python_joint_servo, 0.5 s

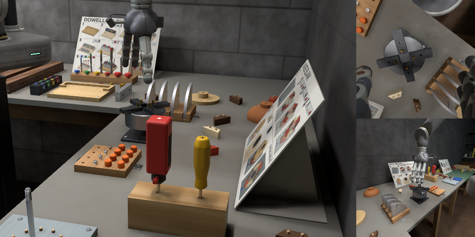R joints -9 21 32 118 -25 52 -111, 416 283 213, -4 3 -100, -82 58 5, 152, tips 0 -90 177, 30 92 178, 0 88 179, -30 91 177. Torso joints 785. Camera 1241 -630 478, -57 76 -33, 80 61 3
arm.servo_j([-0.154, 0.364, 0.559, 2.065, -0.443, 0.915, -1.939])
arm.gripper.move(0.152)
arm.move_thumb(0.000, -0.090, 0.177)
arm.move_index(0.030, 0.092, 0.178)
arm.move_middle(0.000, 0.088, 0.179)
arm.move_ring(-0.030, 0.091, 0.177)
torso.move(0.785)

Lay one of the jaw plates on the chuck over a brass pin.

arm.servo_j([-0.128, 0.373, 0.564, 2.058, -0.376, 0.930, -1.914])
arm.gripper.move(0.134)
arm.move_thumb(0.000, -0.079, 0.176)
arm.move_index(0.030, 0.078, 0.178)
arm.move_middle(0.000, 0.078, 0.178)
arm.move_ring(-0.030, 0.076, 0.178)
